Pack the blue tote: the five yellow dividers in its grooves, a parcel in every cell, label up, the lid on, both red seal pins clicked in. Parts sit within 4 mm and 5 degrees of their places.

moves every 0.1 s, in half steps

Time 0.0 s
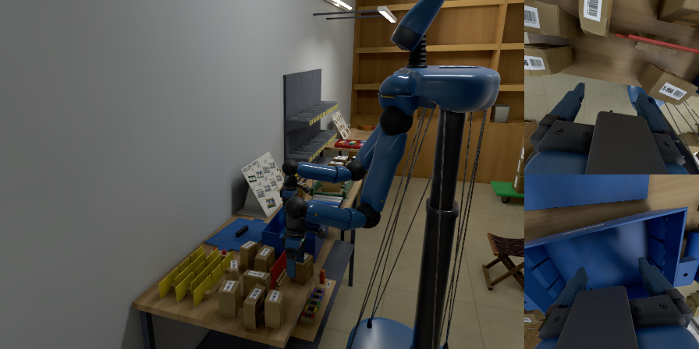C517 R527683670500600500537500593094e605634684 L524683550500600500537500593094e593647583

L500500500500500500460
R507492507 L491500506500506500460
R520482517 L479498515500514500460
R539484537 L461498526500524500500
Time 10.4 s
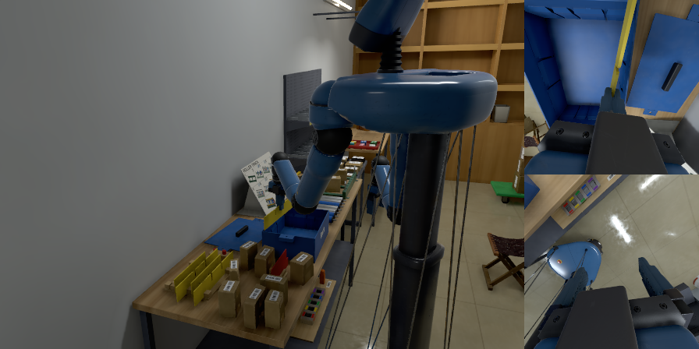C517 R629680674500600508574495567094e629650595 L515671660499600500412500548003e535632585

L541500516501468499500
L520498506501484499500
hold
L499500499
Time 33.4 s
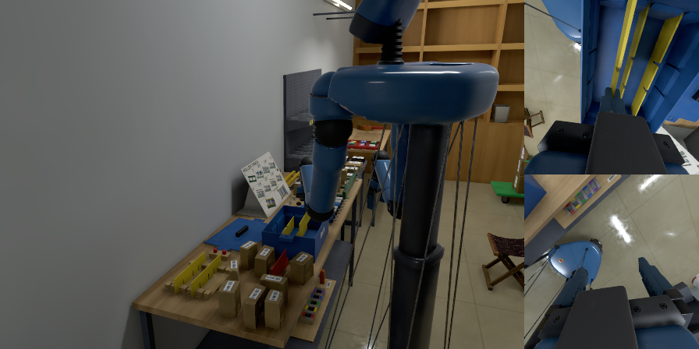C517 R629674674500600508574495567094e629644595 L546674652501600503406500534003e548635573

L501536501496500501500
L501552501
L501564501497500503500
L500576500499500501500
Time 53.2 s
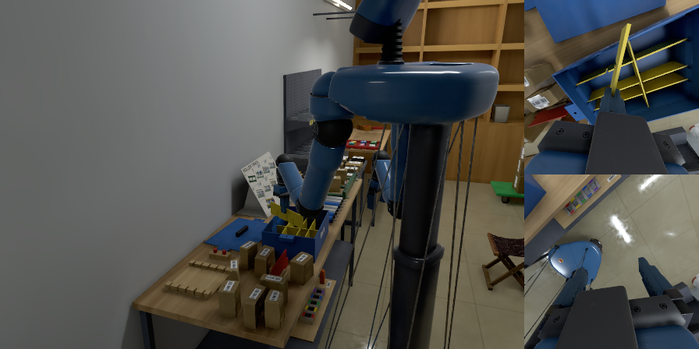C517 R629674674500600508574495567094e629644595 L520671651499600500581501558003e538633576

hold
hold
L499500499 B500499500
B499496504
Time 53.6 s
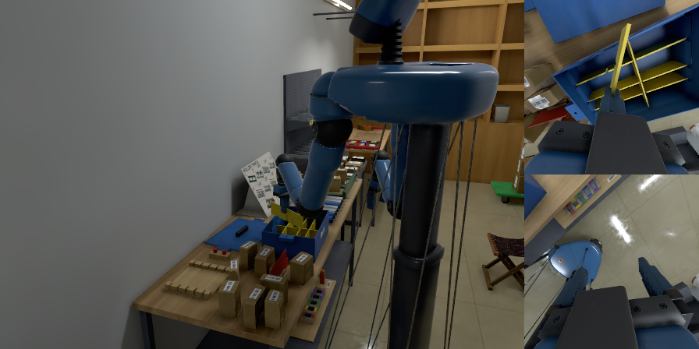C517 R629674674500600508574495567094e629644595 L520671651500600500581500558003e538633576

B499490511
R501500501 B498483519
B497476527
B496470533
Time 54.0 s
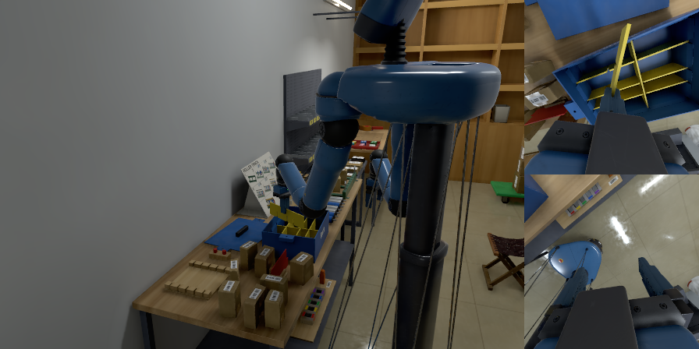C517 R628674678500600508571494570094e632644600 L519671650500600500579500562003e543633576

B496465539
B496461544
B495457549
B495454552
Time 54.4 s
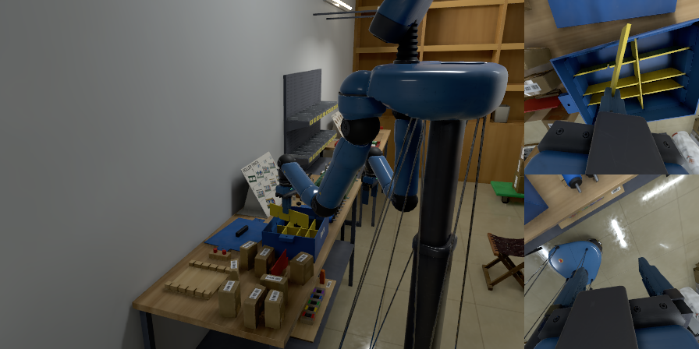C517 R625674692499600508560495580094e640644615 L522671648500600500569500573003e554633579

B495452554
B495451555
B495451555
B496453554
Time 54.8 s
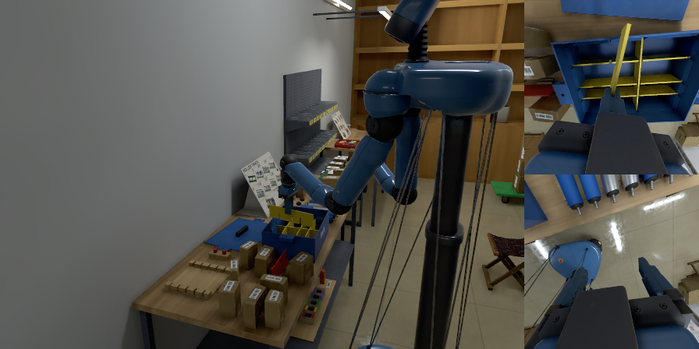C517 R619674706498600507547495588094e646644634 L524671647500600500557500582003e568633584

B496455551
B496458547
B496462543
B496467538
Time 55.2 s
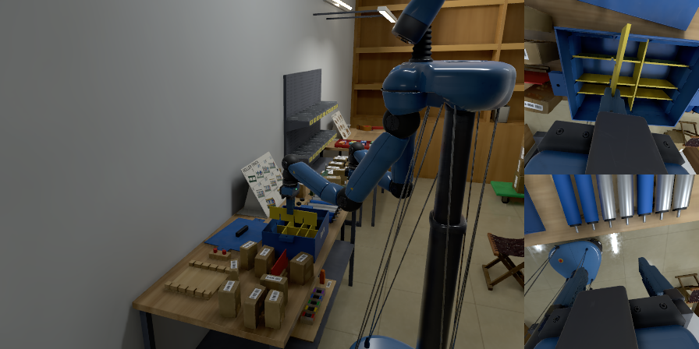C517 R610674721496600507531495595094e648644651 L526671646500600500542501591003e579633590

B496473532
B497479525
B498485517
B499492509
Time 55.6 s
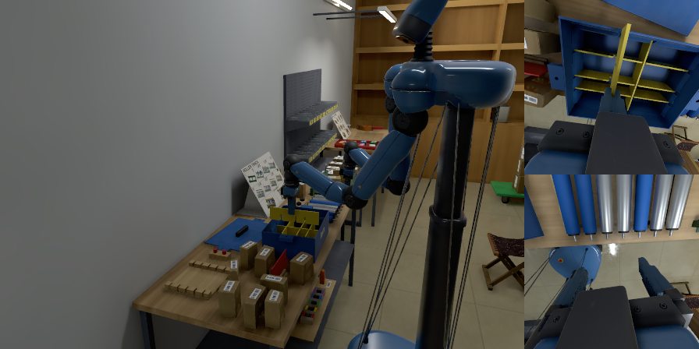C517 R605674727496600506524495597094e649644660 L527671646500600499535501594003e584633594

hold
hold
hold
hold
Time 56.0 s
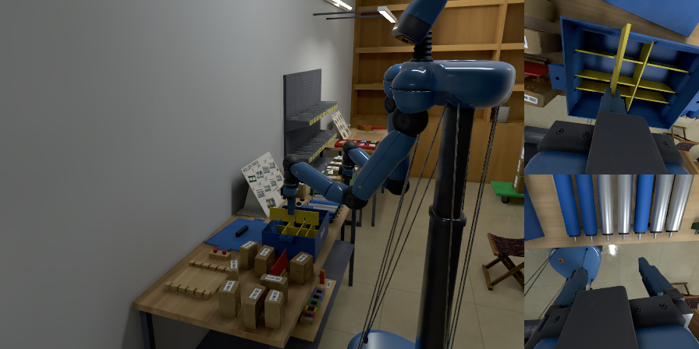C517 R604674726496600506523495597094e649644661 L527671645500600500534500594003e584633594

hold
hold
hold
hold
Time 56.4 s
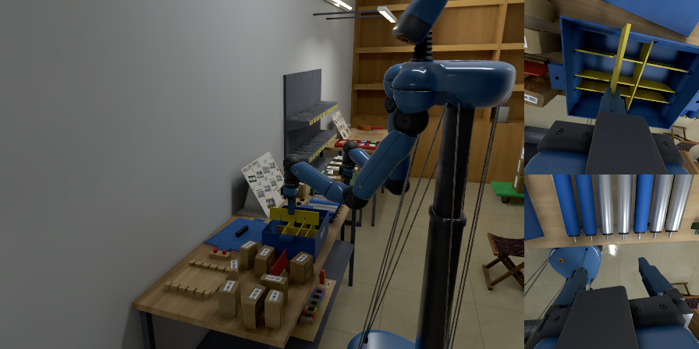C517 R604674727496600506523495597094e649644661 L527671646500600500534500594003e585633594

hold
L503502497503500506500
L507504499503500511500
L506508500
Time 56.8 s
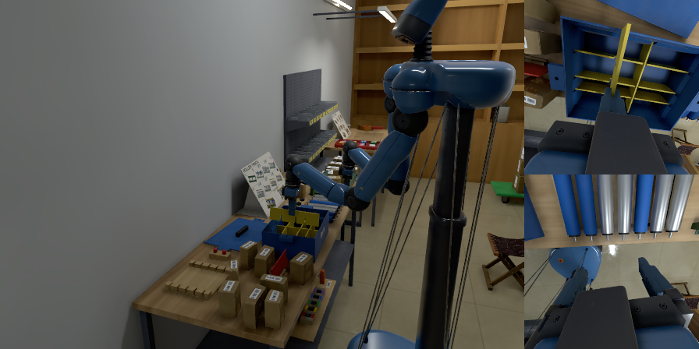C517 R604674726496600506523495597094e649644661 L528671645496600501534501594003e587634593

L503510500
L501512499
L501514499
L501518499
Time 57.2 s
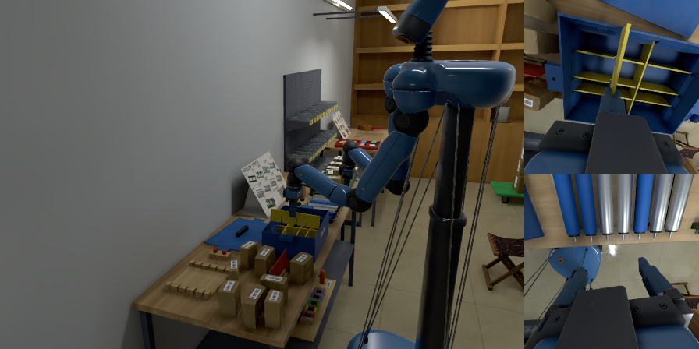C517 R604674727496600506523495597094e649644661 L528674645495600501534501594003e588635592

L500524500500500497500
L497538500499500493500
L497548500499500493500
L499554501499500496500
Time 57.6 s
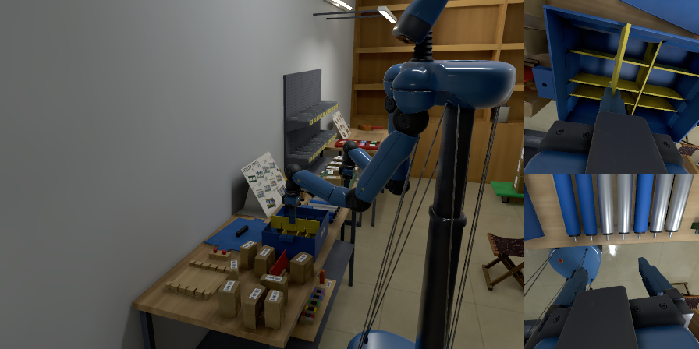C517 R604674726496600506523495597094e649644661 L528683645499600500534501594003e587634592

L499560501
L500566500
L501566499
L500552500
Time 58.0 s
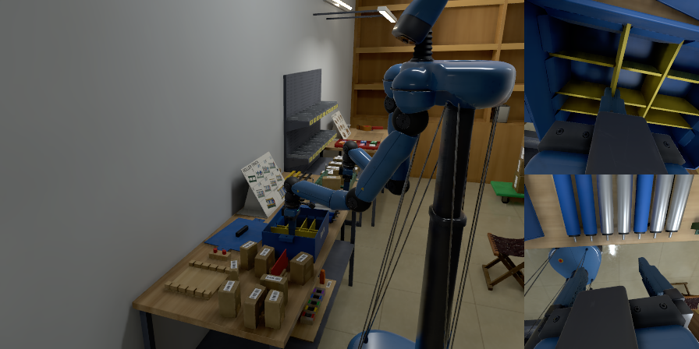C517 R604674726496600506523495597094e649644661 L528697645500600499534501594003e587634592

L500536500500500500512
L500518500
hold
hold
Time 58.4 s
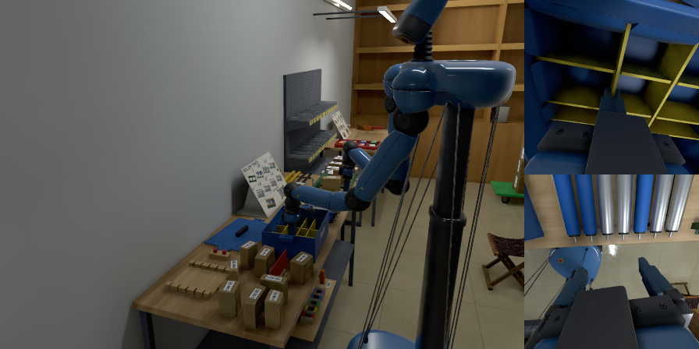C517 R604674726496600506523495597094e649644661 L528702645500600499534501594003e586634593

hold
hold
L500494500
L500472500
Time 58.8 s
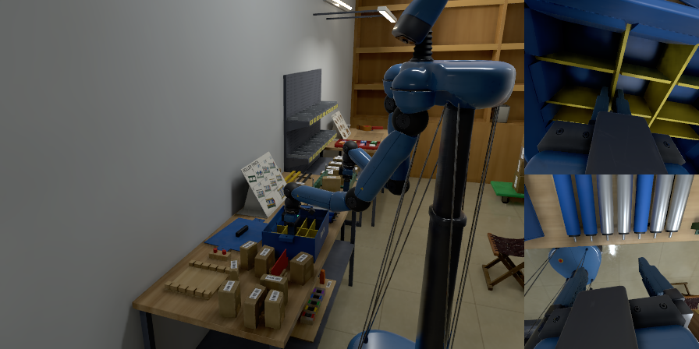C517 R604674726496600506523495597094e649644661 L527702645500600499534501594015e587634592

L500448500
L500424500
L500414497500498500540
L492432491500486500500
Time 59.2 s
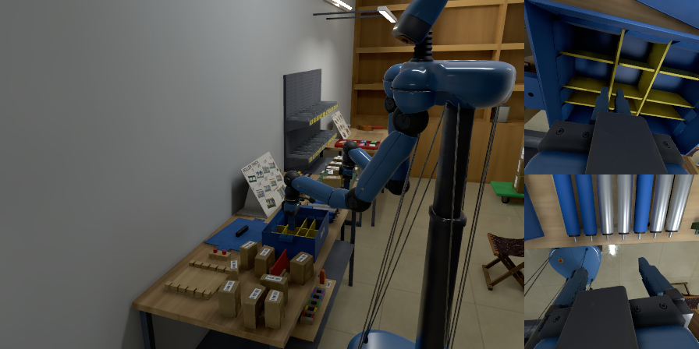C517 R604674726496600506523495597094e649644661 L527686645500600500534501594015e587634592

L479458484500472500500
L457482467500460500500
L434496449500450500500
L423500441500446500500
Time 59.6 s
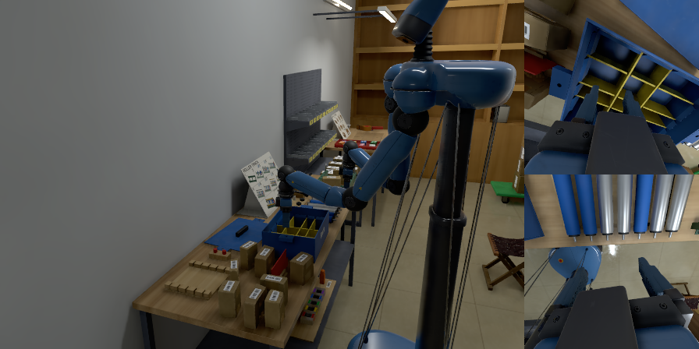C517 R604674727496600506523495597094e649644661 L518681638500600500505500600053e582633591

L420498438500444500500
L423498438500444500500
L425500439500444500500
L425498439500444500500
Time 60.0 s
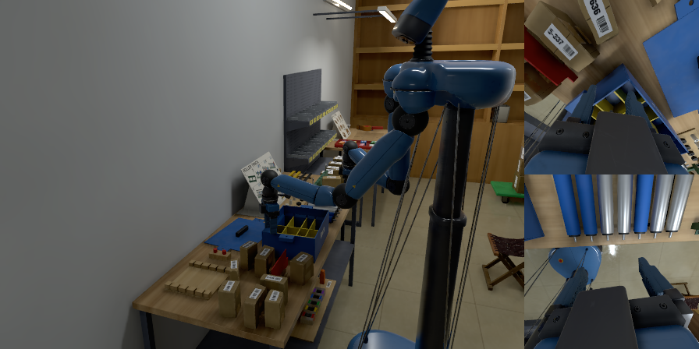C517 R604674726496600506523495597094e649644661 L501681624500600500462500592055e572628588

L422498439499444501500
L423500441499446501500
L429498444500450500500
L447498457501462501500
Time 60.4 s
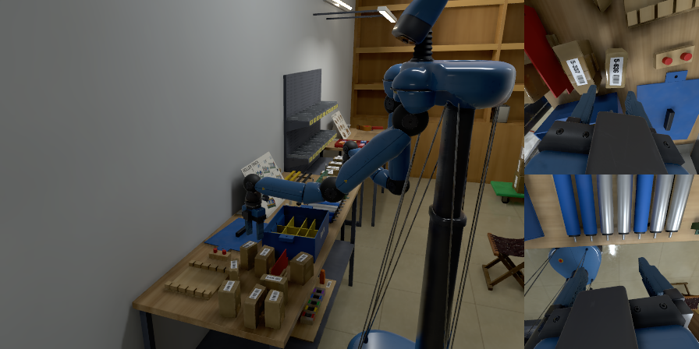C517 R604674726496600506523495597094e649644661 L484681611501600500427501569055e559620584

L465498473500476503500
L485498487499488501500
L496498496
hold
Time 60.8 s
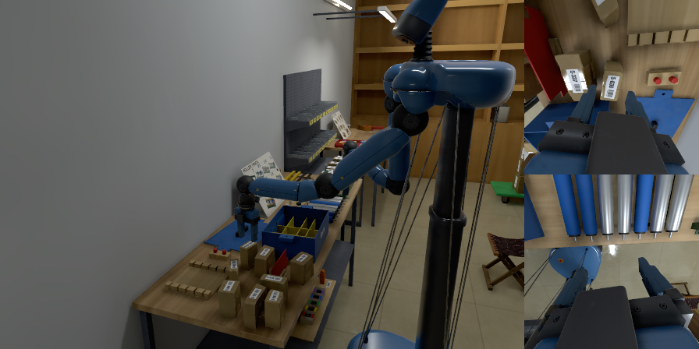C517 R604674726496600506523495597094e649644661 L479681607500600500420500560055e555617583

hold
L501516501500498500500
L501534501500496500500
L500532500
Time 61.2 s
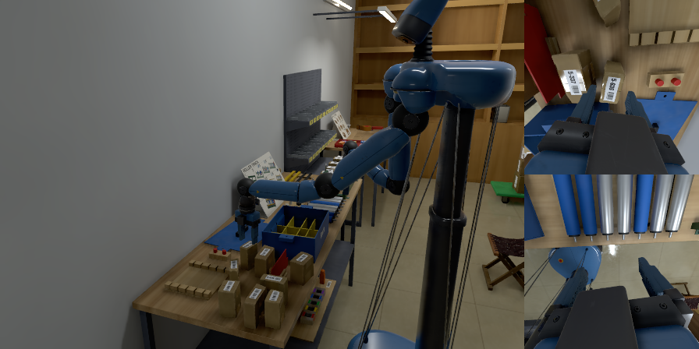C517 R604674726496600506523495597094e649644661 L480685607500600500419500558055e555616583

L500524500
L501520499
L501518499
L500510500
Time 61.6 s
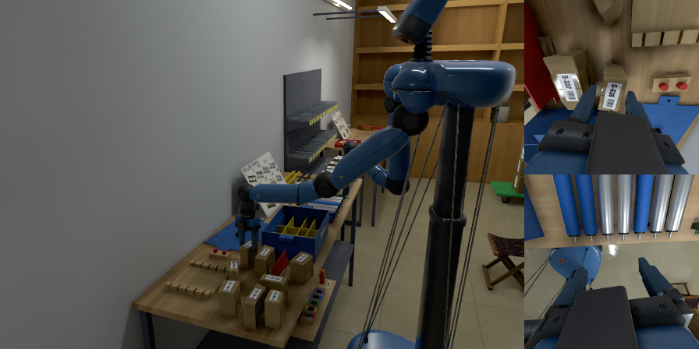C517 R604674726496600506523495597094e649644661 L480690607500600499419500558055e555616584

hold
hold
L501500499500500500483
hold
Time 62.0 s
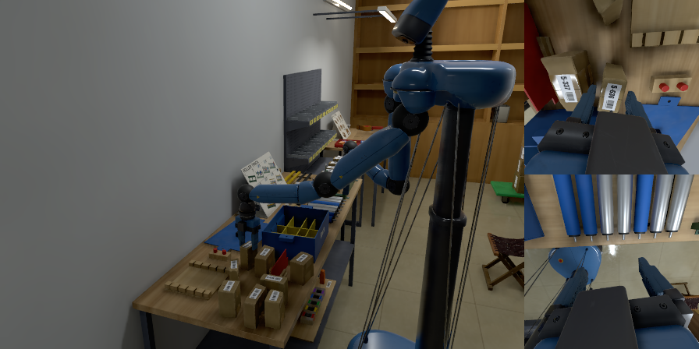C517 R604674726496600506523495597094e649644661 L480690607500600500419500558052e554616584

hold
L501498501
L501494501
L500474500500498500500
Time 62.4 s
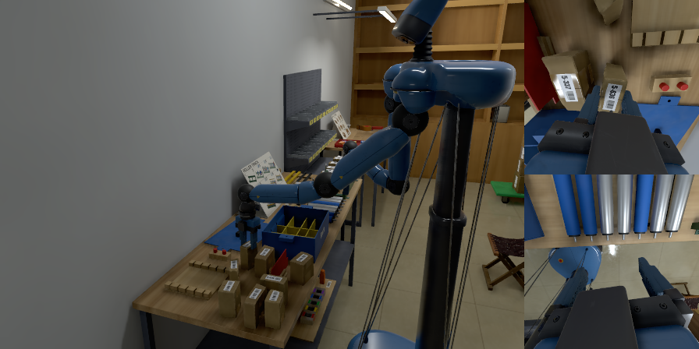C517 R604674726496600506523495597094e649644661 L480689607500600499419501558041e555616584

L500450500500496500500
L500426500500494500500
L500408500500492500500
L500402500500492500500
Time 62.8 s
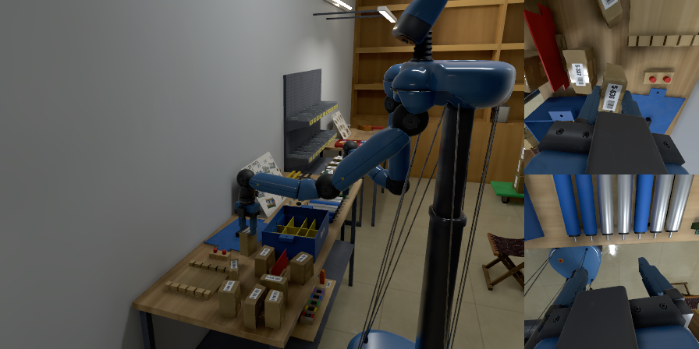C517 R604674726496600506523495597094e649644661 L480672607500600500416500554041e556617583

L503408503500492500500
L511430517500492500500
L521454536500494500500
L536478557500494500500
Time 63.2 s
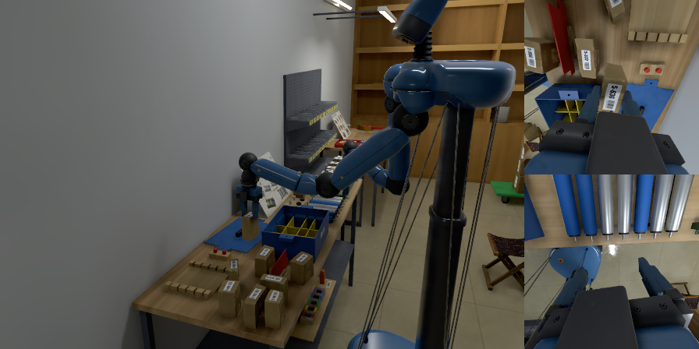C517 R604674726496600506523495597094e649644661 L483658612499600500413499549041e556617585

L548494576500492500500
L552500583499492499500
L552498583501492499500
L552498583501492499500
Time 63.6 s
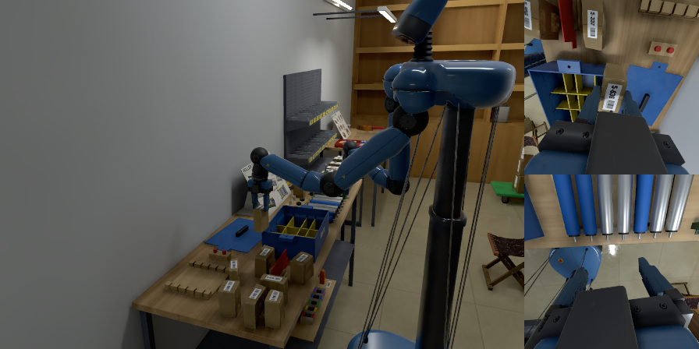C517 R604674727496600506523495597094e649644661 L494658631500600500410500543041e562619593

L552500583500492500500
L552500583500492500500
L554500581500492500500
L552498580500492500500
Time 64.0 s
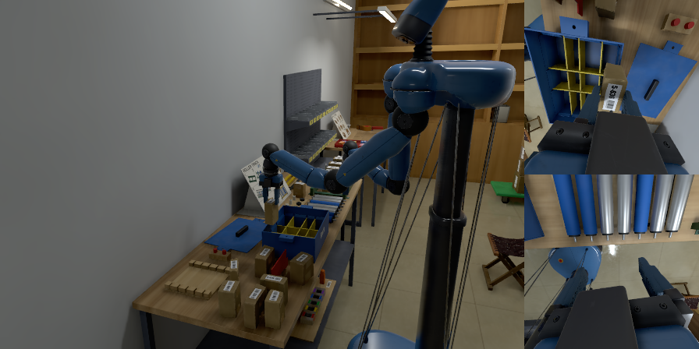C517 R604674726496600506523495597094e649644661 L506658649500600499407500538041e567619602

L548498576501494499500
L537498559501494499500
L523498539
L511498517
